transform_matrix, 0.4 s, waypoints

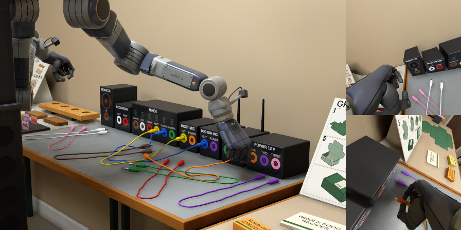R 467 -414 45, 21 29 -94, -3 -95 -30, 1, tips 18 35 106, 19 56 107, 7 45 63, -10 43 56, -22 42 51. L 356 420 213, 21 -13 -97, -92 -36 -15, 12, tips 17 -28 106, 17 -66 108, 6 -43 74, -10 -40 66, -21 -39 60. Base. Camera -682 -1476 504, 63 75 -20, 76 -64 0
right matrix: 0.977 -0.025 0.210 0.467 -0.086 -0.954 0.286 -0.414 0.193 -0.297 -0.935 0.045; gripper: 0.001; thumb: 0.018 0.035 0.106; index: 0.019 0.056 0.107; middle: 0.007 0.045 0.063; ring: -0.010 0.043 0.056; little: -0.022 0.042 0.051
left matrix: 0.329 -0.921 0.208 0.356 -0.923 -0.360 -0.135 0.420 0.199 -0.148 -0.969 0.213; gripper: 0.012; thumb: 0.017 -0.028 0.106; index: 0.017 -0.066 0.108; middle: 0.006 -0.043 0.074; ring: -0.010 -0.040 0.066; little: -0.021 -0.039 0.060
base: 0.000 0.000 0.000

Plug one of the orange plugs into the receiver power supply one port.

right matrix: 0.976 -0.044 0.214 0.501 -0.104 -0.954 0.280 -0.415 0.192 -0.296 -0.936 0.033; gripper: 0.000; thumb: 0.021 0.057 0.093; index: 0.025 0.034 0.087; middle: 0.007 0.045 0.062; ring: -0.011 0.042 0.056
left matrix: 0.329 -0.921 0.208 0.356 -0.923 -0.360 -0.135 0.420 0.199 -0.147 -0.969 0.213; thumb: 0.017 -0.028 0.107; middle: 0.006 -0.043 0.075; ring: -0.010 -0.040 0.065; little: -0.021 -0.039 0.059
